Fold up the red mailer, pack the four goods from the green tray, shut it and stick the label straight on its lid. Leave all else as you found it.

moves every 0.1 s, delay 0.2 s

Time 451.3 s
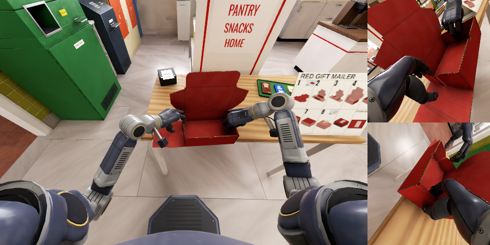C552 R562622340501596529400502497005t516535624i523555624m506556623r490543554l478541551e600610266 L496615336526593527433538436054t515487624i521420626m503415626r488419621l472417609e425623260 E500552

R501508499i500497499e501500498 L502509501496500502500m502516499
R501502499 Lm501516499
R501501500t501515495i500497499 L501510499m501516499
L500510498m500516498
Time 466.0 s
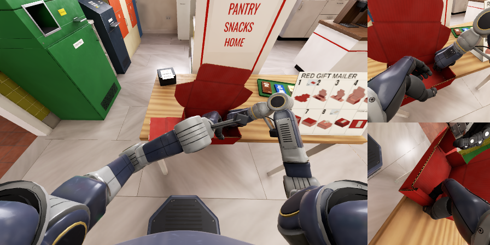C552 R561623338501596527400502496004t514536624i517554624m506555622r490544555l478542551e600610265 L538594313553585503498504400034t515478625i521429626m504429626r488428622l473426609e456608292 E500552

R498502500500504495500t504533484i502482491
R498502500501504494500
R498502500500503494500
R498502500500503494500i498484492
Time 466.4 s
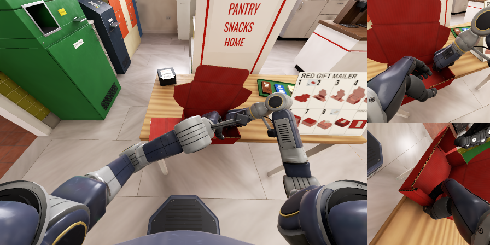C552 R561623338507596527400508501004t515536624i521554624m506555623r490544555l478542551e600609265 L538594313553585503498504400034t515478625i521429626m504429626r488428622l473426609e456608292 E500552

R498502500500503494500
R498502500499503495500t503534483i495487493
R498502500499503495500i492490495
R498502500500503495500
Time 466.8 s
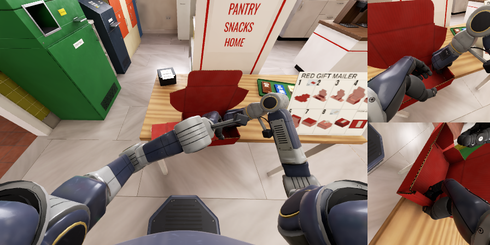C552 R560623339517594528401516505003t515535625i528552623m507555623r490544555l478542551e600609266 L538594313553585503498504400034t515478625i521429626m504429626r488428622l473426609e456608292 E500552

R499502500500502497500t505535483i496486493m499494497
hold
hold
hold
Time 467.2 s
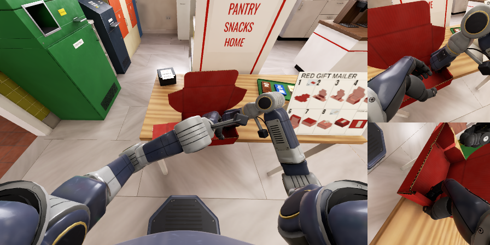C552 R560623339523593527403522508004t514536624i524553623m506556623r489544555l478542551e600608267 L538594313553585502498504400034t515478625i521429626m504429626r488428622l473426609e456608292 E500552

L485501507504506504500t500501500i500499500m500498500r500499500l500499500
L470503515508511508500t500503500i500497500m500497500r500497500l500497500
L464504518508513509500e464504496
Re503498500 L466504518508513510500m500498500r500497500e465502495
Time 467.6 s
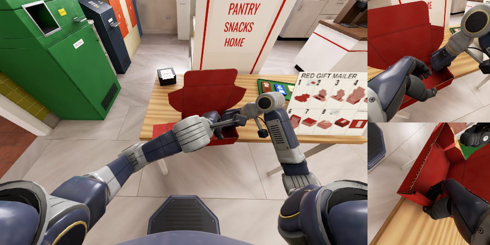C552 R560623339523593527403521508004t514535624i525553623m506556623r490544555l478542551e599608267 L534595316549587503492508401035t515478625i521428626m504428626r488428622l473426609e450609291 E500552

L467504518509513510500t500502500i500498500m500498500l500498500e468502493
L467504517509513509500t500503500i500497500m500497500r500498500l500497500e469503489
L468506516509513508500r500498500
L470508515509513508500t500503500i500498500m500498500r500497500l500498500
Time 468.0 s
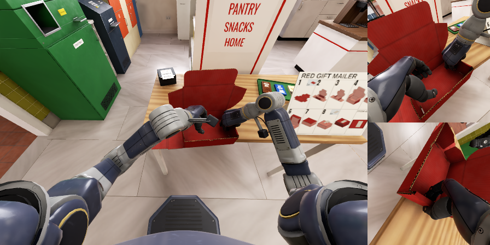C552 R560623339523593528403521508004t514535624i525553623m506556623r490544555l478542551e601608267 L519597324537593506470518406041t515481625i521425626m504425626r488424622l473423609e435610288 E500552

L472510513510513507500i500498500m500498500l500498500
Rt506535483i495485493m499495498 L474512513511513506500t500503500i500497500m500497500r500497500l500497500
L475513512512512506500
L477514511512512506500t500502500r500498500
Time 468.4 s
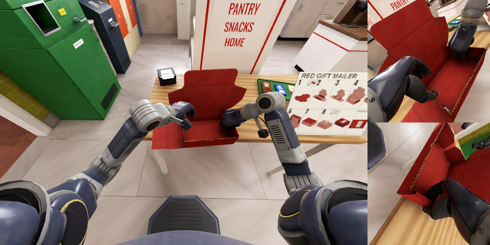C552 R560623339523593527403521508004t514535624i525553623m506556623r490544555l478542551e601608267 L505601331528595514450527418047t515484625i521422626m504422626r488421622l473420610e425614278 E500552

L482518508509510504500
L488522505506507503500e496510474
R500502499499500499500 L494519500e500508479
L498514495e504508483
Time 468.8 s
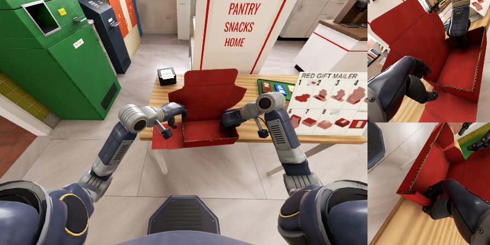C552 R560623339523593528403521509004t515535625i528552623m505556623r490544555l478542551e601608267 L497608336524594524436534431051t515486625i521420626m504420626r488419622l473418609e421619266 E500552

Rt506535483i491485492m500495498 L500512493
R500502499499500500500 L500511493
R500502498499499502500 L500509496
R501502498499497505500i491484491 Lm500503500
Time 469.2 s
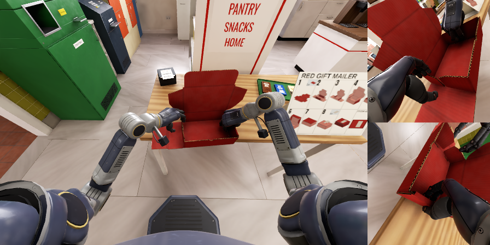C552 R560623339523593528403521509004t515535625i529552623m505556623r490544555l478542551e601608267 L496614335524593526434536433052t515486625i521420626m504419625r488419622l473418609e424622259 E500552

R502502499498497506500 Lm500505500
R503502499498497507500 Lm500506500
R503503499498497508500 Lm500507501
R504503499498498509500i497485492m500498499
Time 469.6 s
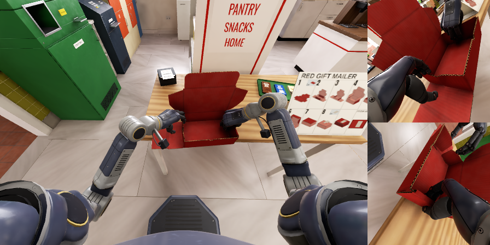C552 R560623339516595528401515504004t515534625i523552623m506554622r490544555l478542551e601609266 L496614334525593527435536434053t515486625i521420626m504416625r488419622l473418609e425623258 E500552

R505503499498498509500i498486493m500499500 Lm500508501
R505504500498498509500t506538482
R505504500498499508500i498487493 Lm500509500
Ri502489495m500494496 Lm500509500
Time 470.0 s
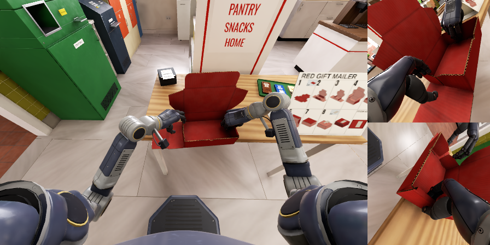C552 R560623339506596528400507498004t515533625i519550622m506553622r490545556l478542551e601609266 L496614334525593527435537434053t515486625i521420626m504416625r488419622l473418609e425623258 E500552

R505505500 Lm500510500
Rt505539481m500495497 L501507499m501510500
Rm500497498 Lm501510500
R505505500498502503500i499488494 Lm501511500
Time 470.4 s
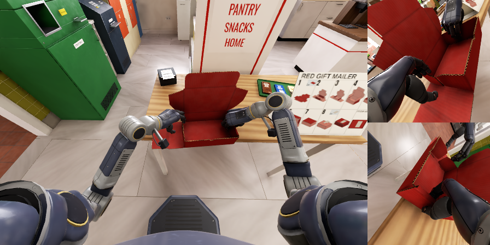C552 R560622339503596528400504497004t516533625i521550622m506552621r490545557l478542551e601609266 L496614334525593527435537434053t515486625i521420626m503417625r488419622l473418609e425623258 E500552

hold
R503503499498501502500t504539481
R502501498498500500500t503534485i499490495 Lm501512499
R502501498498500500500t501515496i500496498m500499499 L502505499
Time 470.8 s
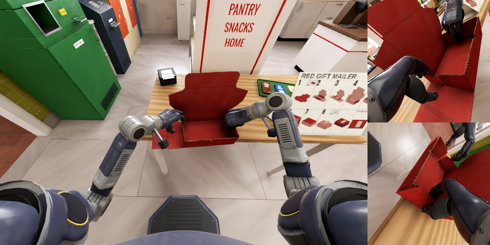C552 R560622339504596528400505497004t516533625i521551623m506552621r490545556l478542551e601609266 L496614334525593527435537434052t515486625i521420626m504418626r488419622l473418609e425623258 E500552

Rt500499500i500500499m500501500r500500501 L501503498
Rt500497500i500501500m500502500r500500501 L500503498
Ri500502500m500502500
R501501499499501501500
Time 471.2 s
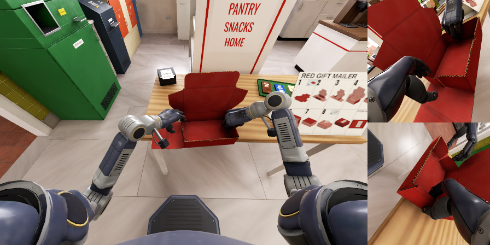C552 R560622338504596527400506496007t516531626i522553623m506554622r490544556l478542550e601609266 L496614334525593527435536434050t515486625i521420626m504423625r488419622l473418609e424622259 E500552

R501501499t500497500i499502500m500503500 Lm501505500
Ri499502500 Lm501503500
Ri499502500 L500504499m500502500
Lm500501500
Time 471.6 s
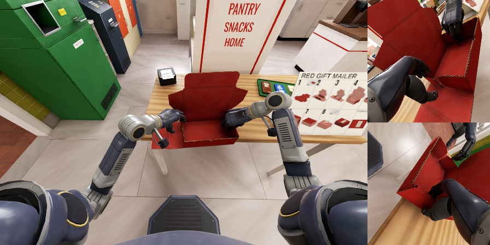C552 R560622338504596527400505497013t516528625i521556623m506557622r490545556l478542550e600609266 L496614334524593526434536434049t515486625i521420626m505425625r488419622l473418609e424622259 E500552

Lm499500500
R502498499500499501500m500499500 Lm500499501
R503495500500498503500 Lm500498501
R503495500500498505500 Lm500498501
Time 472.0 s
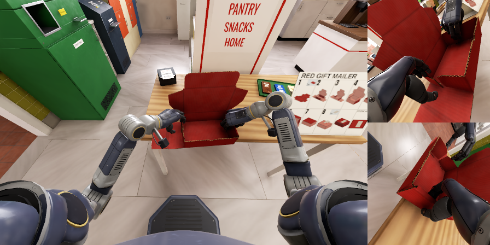C552 R560622338503596526400504496015t516528625i521558623m506558622r490544557l478542551e600609266 L496614334524593526434536433049t515486625i521420626m504424624r488419622l473418609e424622259 E500552

R503497500500498507500i501498499 Lm499497501
R504499499499498507500
R504500499499498506500t499506499i503505502m500505503r500497507l501497506 Lm499497502
R502502499500499504500t500510497i502504501m500503502r500496508l501497508
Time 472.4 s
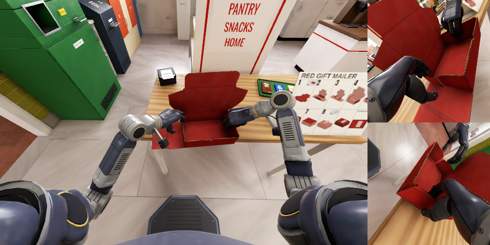C552 R561621338493596526400495493015t516527625i521558623m506558622r490544557l478542551e600609265 L496614334524594526434535433051t515486625i521420626m504421625r488419622l473418609e424622259 E500552

R500505499t501515496i501500500m500500501r500497504l501498505 Lm500498501
Rt501513497i500496499m500496499r500500498l500501499
Rt501513496i499495499m500495498l501501498
Rt502523491i499491497m499492496r500501498l501501498
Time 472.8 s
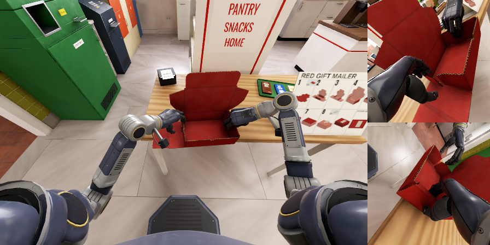C552 R562621338489596527401491492012t515533624i523561624m506561624r490542561l478539556e600610265 L496614334524594526434535433052t515486625i521420626m504419625r488419622l473418609e424622259 E500552

Rt504531485i498488495m499489494r500501498l501501498 Lm499499501
Rt504531485m499490495r500501498
Rt504532485i499492497l500500498
Rt504531485l500500498 Lm500500501
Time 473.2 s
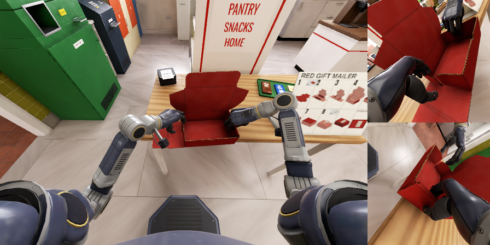C552 R562621338490596526401492492004t515537623i522555623m506556622r490544559l479541553e600609265 L496614334524594526434535433052t515486625i521420626m504418625r488419622l473418609e424622259 E500552

Rm500492496r500499499
Lm500501501
Rm500491496r500499499l500501499
hold
Lm500502500
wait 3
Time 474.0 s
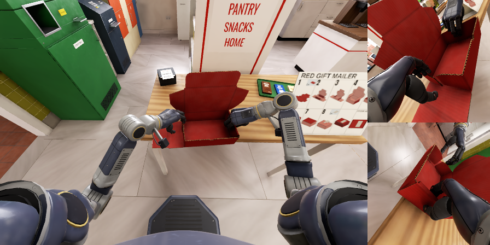C552 R562621338490596526401492492004t515537623i523556623m507556622r490544558l478542551e600609265 L496614334524594526434535433052t515486625i521420626m504419626r488419622l473418609e424622259 E500552

L500489493
L501477484m500502500
L503480471500501500500
Ri498491496r500499499 L504493461500502500500m500499500
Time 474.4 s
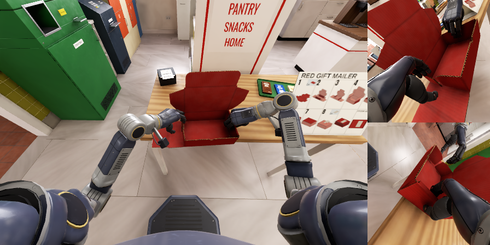C552 R562621338490596526401492492003t515537623i523556623m507556622r490544557l478542551e600609264 L496609331524594525434534433051t515486625i521420626m504420626r488419622l473418609e423621262 E500552

L503506464e517514467
L502513475e523514461
L501514490e523510470
L500511500e516504483
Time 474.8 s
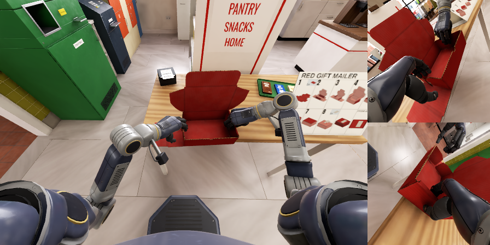C552 R562621338490596526401492492003t515537623i522556623m507556622r490544557l478542551e600609265 L497609318524594525433535434051t515486625i521420626m504420626r488419622l473418609e427625253 E500552

L499510504e509502491
L499509505e507501493
L499508503m500502500
Lm500504500
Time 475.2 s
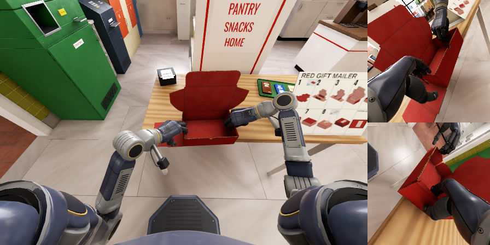C552 R562621338490596526401492492003t515537623i522556623m507556622r490544557l478542551e600609265 L498614318525594525433535434053t515486625i521420626m504416626r488419622l473418609e436628243 E500552

Lm500505500
Lm501506500
hold
R499502499 L499502499m501507500
R500502499t503529486r500500499 L499500499
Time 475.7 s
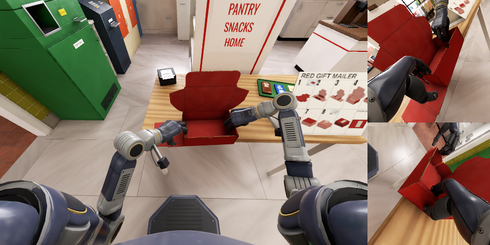C552 R562621338490596526401492492003t515537623i522556623m507556622r490544557l478542551e600609265 L498614318525593526433536435053t515486625i521420626m504416625r488419622l473418609e437628242 E500552

R500501499499500501500t503528487i499491497m499492496 L500500499m500508500
Rt502521492i499494498m499494498
Rt501507498i500498499m500498499r500499500
Rt500499500i500500499m501500500 Lm501505499
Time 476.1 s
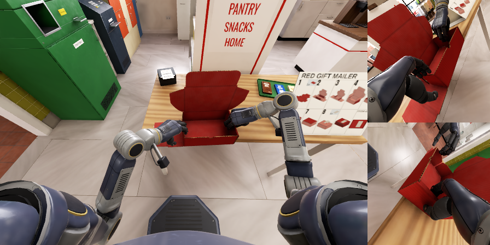C552 R562621338489596526401491492004t515538623i523557624m506557623r490544557l478542551e600609265 L498614318525594525433535434051t515486625i521420626m504420626r488419622l473418609e435628243 E500552

Rt500498500i500501500m500501500
hold
hold
Lm500502500
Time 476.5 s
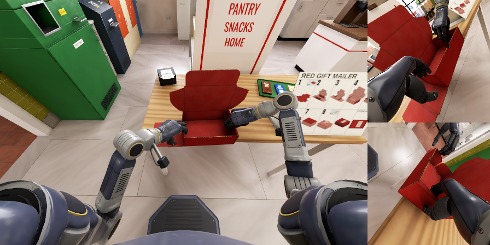C552 R562621338489596526401491492008t515535624i523559624m506559623r490543557l478542551e600609265 L498613318525594525433535434050t515486625i521420626m504422625r488419622l473418609e435628243 E500552

Ri500499499m500499499r500500501
Rt500501499
Rm501499499
Lm501501501
Rt500498501i501505502m500503502r500497509l501497509 L499500498
Rt500502500i501503501m499501501r500497508l501497508 L499499497
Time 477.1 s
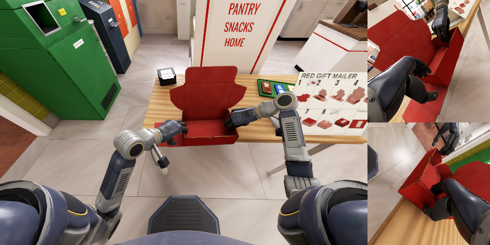C552 R562621338489596526401490492009t515535623i523559623m507559623r490544557l478542551e600609265 L498614318525594525433535434051t515486625i521420626m504421625r488419622l473418609e435628244 E500552

Rt501508498i500500501m499499500r500498504l501499504 Lm500501500
Rt500497501i500500501m500501501r500499504l500500502
Ri500500501m500501501
Rt500493501r500499505
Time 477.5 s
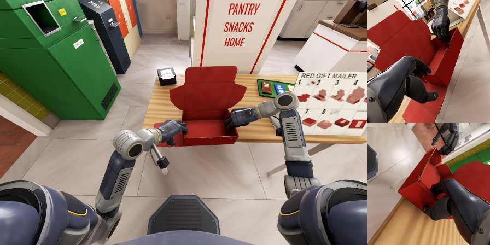C552 R562621338489596526401490492010t515537623i523562625m506562625r490540562l479539558e600609265 L498613318524594525433535434051t515486625i521420626m505420626r488419622l473418609e434628244 E500552

Rt500497501
Rt500499500i500499500r500500504 Lm499501499
Rr500501504
Ri500498499m500499500r500501504
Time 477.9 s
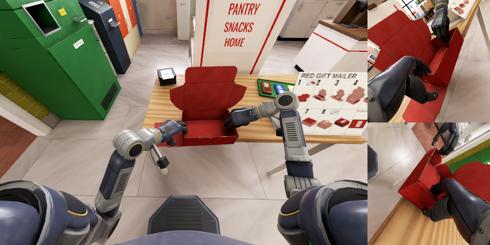C552 R562620338488596526401490492017t515531625i524563626m506563626r490539564l478539559e600609265 L497613318524594525433535434051t515486625i521420626m504420625r488419622l473418609e434628244 E500552

Rr500502504
R498504500r500502505 Lm500499500
hold
hold
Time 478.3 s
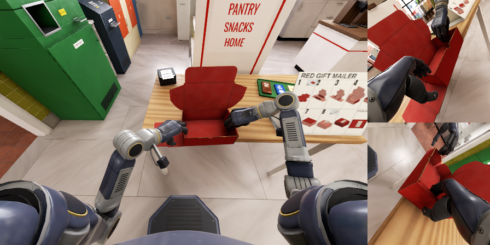C552 R562620338488596526401490492016t515531624i524562625m506563626r490540565l479539559e600609265 L497613318524594525433534434051t515486625i521420626m504421625r488419622l473418609e434628244 E500552

hold
Rt500501500m500498499r500501501 L500499499m501500501
Rt501508498i499497499m500495498r500500499l500500499
Rt502518494i499492497m499490496r500500497l500501498
Rt503527488i498486495m499486493r500500497l501500497
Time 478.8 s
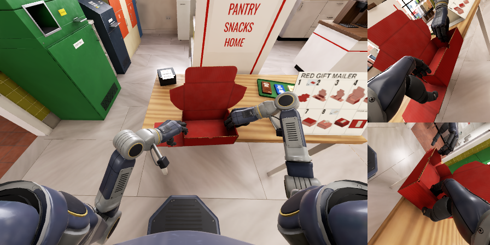C552 R562620338488596526401490492015t515532624i524562625m506562625r490540565l479539559e600610265 L498613318524594524433534434051t515486625i521420626m504420625r488419622l473418609e434628245 E500552

Rt503528487i498486495m499486493r500500497l501501497 Lm499500500
Rt503528486r500500497
Rr500500497l500500498
Rl500500498
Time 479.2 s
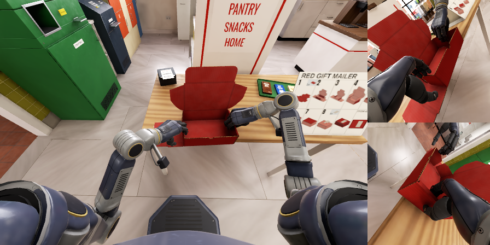C552 R562621338489596526401491492004t516538622i523557623m506557623r490541561l479540556e600609265 L498613317524594524433534434051t515486625i521420626m504420626r488419622l473418609e434628244 E500552

Rr499501497l500500498
Rt503527487l500501498
hold
Ri498488495m499488494r500501498l500501498
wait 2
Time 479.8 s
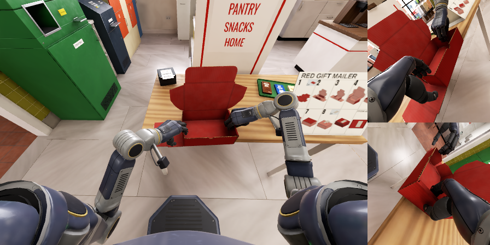C552 R562621338489596526401491492003t515539622i523557624m506557623r490543556l478541551e600609265 L498613317524594524433534434051t515486625i521420626m504420625r488419622l473418609e434628244 E500552

Lm501499500
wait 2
L498489507m500501500
L498479518500501500500
L498483531
L497493540500501500500
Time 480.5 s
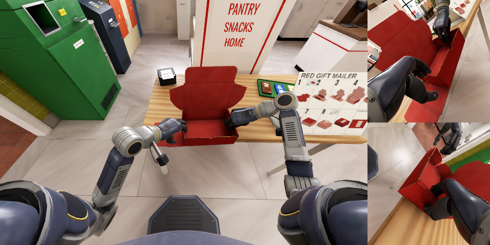C552 R562621338489596526401490492003t515539622i523557624m506557623r490543556l478541551e600609265 L497609321524594524432534435051t515486625i521420626m504420626r488419622l473418609e425624256 E500552

L497502539
L497508531
L498512516
L499512503
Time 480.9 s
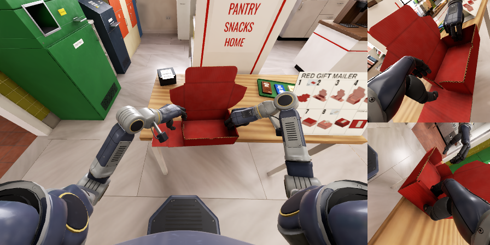C552 R562621338489596526401491492003t515539622i523557624m506557623r490543556l478541551e600609264 L496609337524594523432533435051t515486625i521420626m504420626r488419622l473418609e420617269 E500552

L500511497
L500508495
hold
hold
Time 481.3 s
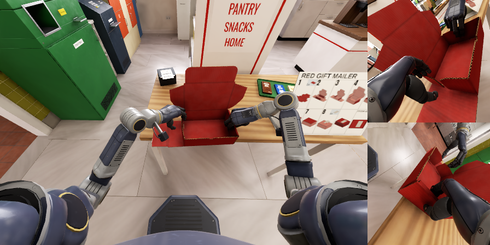C552 R562621338489596526401491492003t515539622i523557624m506557623r490543556l478541551e600609265 L496613338525594524432535435052t515486625i521420626m504419625r488419622l473418609e422620265 E500552

hold
Rt502522490i498490496m500490496l500501500 L500504499
R499503499t502519492i499492497m500492497 L500506498m499500500
R499507499t501517493i499493497m500493497 L499505498
R499512500t501515494i499494498m500493497
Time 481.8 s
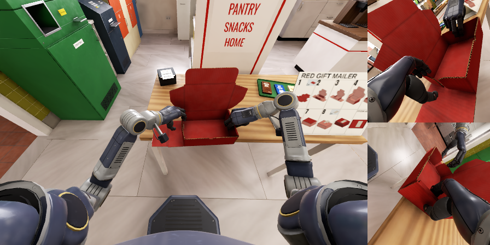C552 R562621338489596526401490492003t515539622i523557624m506557624r490543556l478542551e600609265 L496613337525594525432535436051t515486625i521420626m504420625r488419622l473418609e423621263 E500552

R499516500t501514495m500494498
R499520499t502513496i499495499
R499522499t502513496 Lm500500502
R500524499t502513496
